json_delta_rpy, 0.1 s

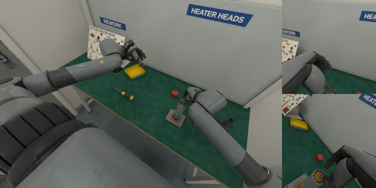R 541 41 200, 7 7 -99, 91 41 10, 8, tips 17 29 123, 25 62 125, 6 44 75, -13 40 66. L 567 344 318, 38 -55 -74, -82 -57 0, 56, tips 17 -10 124, 27 -83 125, 6 -83 125, -13 -40 66. Base. Head 35 52. Camera 112 43 715, 51 35 -79, 57 -82 0

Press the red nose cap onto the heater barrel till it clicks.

{"right": {"position": {"x": 0.0, "y": 0.0, "z": 0.5}, "grip": 0.06}, "left": {"grip": 0.59}}
